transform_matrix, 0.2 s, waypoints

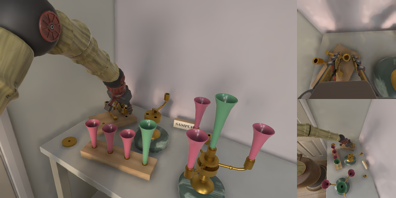R 716 209 74, 54 18 -82, 12 -98 -14, 37. Base. Camera 40 -288 579, 77 43 -47, 51 -86 7
matrix: 0.835 0.116 0.538 0.716 0.017 -0.983 0.184 0.209 0.550 -0.145 -0.822 0.074; gripper: 0.037
base: 0.000 0.000 0.000

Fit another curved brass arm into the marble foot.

matrix: 0.833 0.116 0.541 0.718 0.017 -0.983 0.185 0.210 0.553 -0.145 -0.821 0.070
